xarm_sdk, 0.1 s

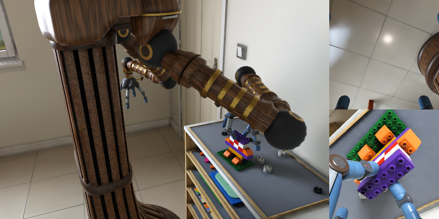R 482 -196 134, -1 0 -100, 100 2 -1, 29, tips 0 -24 177, 116 0 177, 0 25 176, -116 0 177. L 251 730 15, 0 0 -100, 86 -50 0, 195, tips 0 110 179, 110 0 179, 0 -110 179, -110 0 179. Base. Camera -238 -1031 767, 36 83 -42, 91 -41 -4
right.set_servo_cartesian([482.4, -196.4, 133.6, -179.2, 0.0, 90.9])
right.set_gripper_position(127)
right.move_thumb(0.0, -24.2, 176.5)
right.move_index(115.9, 0.0, 177.2)
right.move_middle(-0.1, 24.7, 176.3)
right.move_ring(-115.5, 0.2, 177.1)
left.set_servo_cartesian([250.6, 730.2, 14.6, -179.9, 0.3, 59.7])
left.set_gripper_position(850)
left.move_thumb(0.0, 109.7, 178.8)
left.move_index(109.8, 0.0, 178.8)
left.move_middle(0.0, -109.8, 178.8)
left.move_ring(-109.8, 0.0, 178.8)
base.move(0.0, 0.0, 0.0)

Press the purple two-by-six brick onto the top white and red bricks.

right.set_servo_cartesian([481.4, -196.5, 141.0, -179.2, 0.0, 90.9])
right.set_gripper_position(142)
right.move_thumb(0.0, -26.2, 175.5)
right.move_index(115.8, 0.0, 177.3)
right.move_middle(-0.1, 26.3, 176.3)
right.move_ring(-115.7, 0.2, 177.0)
left.set_servo_cartesian([250.6, 730.4, 14.6, -179.8, 0.3, 59.7])
base.move(0.0, -0.1, 0.0)
